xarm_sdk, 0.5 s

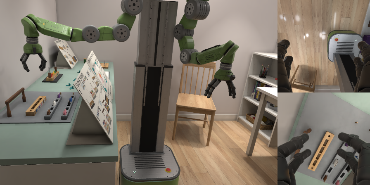R 130 -753 204, -13 -8 -99, -48 88 -1, 56, tips 18 -36 146, 18 36 147, -18 35 147, -18 -35 147. L 352 294 135, 0 0 -100, 0 -100 0, 126, tips 18 74 147, 18 -74 147, -18 -74 147, -18 74 147. Base. Camera 1372 -316 502, -93 14 -33, 12 99 6
right.set_servo_cartesian([129.7, -753.3, 204.2, -179.3, -8.7, -151.4])
right.set_gripper_position(375)
right.move_thumb(18.4, -35.8, 146.3)
right.move_index(18.4, 35.9, 146.5)
right.move_middle(-18.4, 35.3, 146.7)
right.move_ring(-18.4, -35.4, 146.7)
left.set_servo_cartesian([352.3, 293.7, 135.2, -179.9, 0.1, 0.0])
left.set_gripper_position(850)
left.move_thumb(18.4, 74.0, 146.6)
left.move_index(18.4, -74.1, 146.5)
left.move_middle(-18.4, -74.1, 146.5)
left.move_ring(-18.4, 74.1, 146.5)
base.move(0.0, 0.0, 0.0)

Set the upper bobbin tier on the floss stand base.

right.set_servo_cartesian([129.0, -752.9, 204.5, -179.3, -8.6, -151.4])
right.set_gripper_position(377)
right.move_thumb(18.4, -35.8, 146.7)
right.move_index(18.4, 35.6, 146.5)
right.move_middle(-18.4, 36.0, 146.7)
right.move_ring(-18.4, -36.0, 146.8)
left.set_servo_cartesian([351.7, 294.0, 135.3, -179.9, -0.1, 0.0])
base.move(54.1, 0.3, 0.0)
